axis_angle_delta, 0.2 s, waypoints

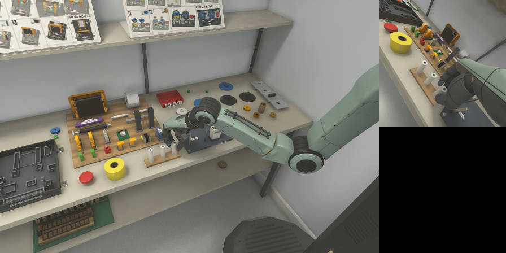R 374 477 68, 0 0 -100, 82 58 0, 22, tips 20 35 148, 30 77 150, 8 76 150, -13 48 80. Base. Camera -263 606 747, 72 -21 -67, -23 -97 6

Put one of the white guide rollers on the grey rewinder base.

position: 0.0 0.0 0.0; rotation: 0.75 -0.64 0.16 0.1; gripper: 2.2; thumb: 0.0 0.0 0.0; index: 0.0 -0.1 0.0; middle: 0.0 -0.1 0.0; ring: 0.0 0.0 0.0
